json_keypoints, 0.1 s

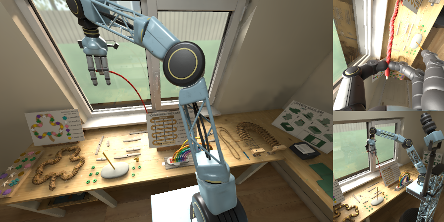R 695 423 672, 17 13 -98, -98 -9 -18, 0, tips 0 -14 158, 30 95 176, 0 10 160, -30 94 176. Base. Camera 24 188 905, 75 -14 -65, -19 -98 0
{"arm": {"points": [674.7, 407.0, 789.6, 705.1, 423.7, 674.3, 685.6, 421.8, 670.6], "thumb": [0.0, -13.6, 157.5], "index": [30.3, 94.8, 176.5], "middle": [0.0, 9.6, 160.5], "ring": [-30.3, 94.1, 176.3]}, "base": [0.0, 0.0, 0.000]}

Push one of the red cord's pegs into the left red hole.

{"arm": {"points": [668.8, 408.6, 792.4, 697.6, 424.3, 676.5, 678.0, 422.6, 673.2], "thumb": [0.0, 2.2, 147.4], "index": [30.3, 94.5, 176.6], "middle": [0.0, -16.5, 142.3], "ring": [-30.3, 94.7, 176.1]}, "base": [0.1, 0.0, 0.000]}
